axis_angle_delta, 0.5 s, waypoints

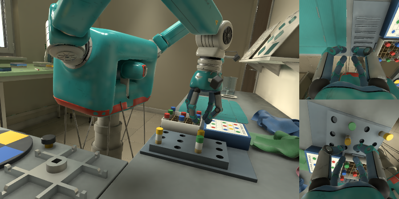R 431 -154 104, -1 -1 -100, -92 38 1, 31, tips 0 -22 123, 22 0 123, 0 23 123, -22 0 123. L 395 193 177, -2 -1 -100, 81 -59 -1, 21, tips 0 17 123, 17 0 123, 0 -17 123, -17 0 123. Base. Camera 508 -655 250, -42 88 -22, 89 44 8

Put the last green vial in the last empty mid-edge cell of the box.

right position: 1.5 -5.7 -1.4; rotation: -0.59 0.80 0.05 0.9; gripper: 3.1; thumb: 0.0 0.0 0.0; index: 0.0 0.0 0.0; middle: 0.0 0.0 0.0; ring: 0.0 0.0 0.0
left position: 0.0 0.0 0.1; rotation: -0.54 -0.83 0.16 0.4; gripper: 2.1; thumb: 0.0 0.0 0.0; index: 0.0 0.0 0.0; middle: 0.0 0.0 0.0; ring: 0.0 0.0 0.0
base: 0.0 0.0 0.0
